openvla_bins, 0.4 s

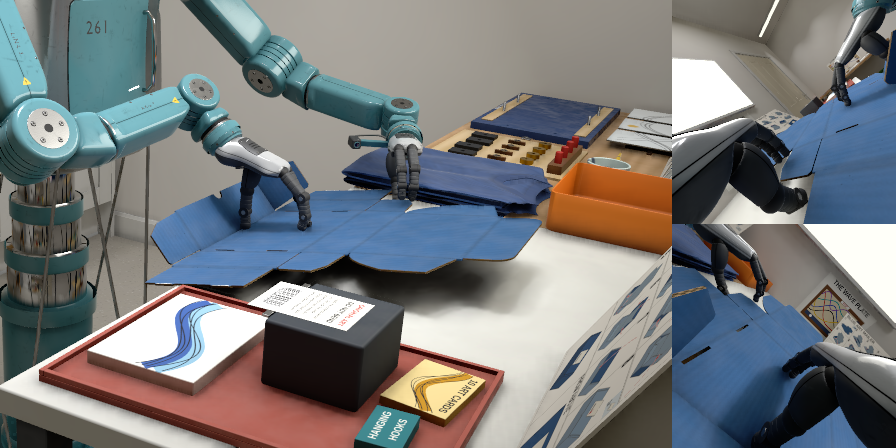R -95 -5 1431, 13 97 23, 90 -2 -43, 90, tips 14 -5 125, 21 99 126, 4 99 126. L 110 -41 1534, -3 95 -32, -12 32 94, 50, tips 15 -14 124, 21 -79 125, 4 -79 125. Base. Camera 1281, 9 -94 -32

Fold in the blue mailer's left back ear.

129 128 127 131 126 133 242 129 127 128 128 128 128 128 128 128 122 133 114 124 128 127 133 128 128 128 128 128 128 128 128 128 128 128 128
